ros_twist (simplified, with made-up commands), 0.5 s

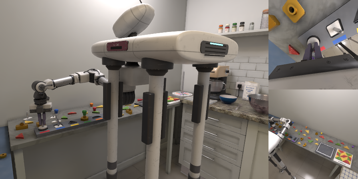R 559 377 922, 0 0 -100, -35 -94 0, 10. Base. Camera -514 539 1320, 76 -62 -19, -63 -78 2

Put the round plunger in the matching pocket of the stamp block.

twist: {linear: {x: -0.002, y: 0.001, z: -0.024}, angular: {x: 0.00, y: 0.00, z: 0.00}}
gripper: {position: 0.000}
cmd_vel: {linear: {x: 0.000, y: 0.000}, angular: {z: 0.000}}
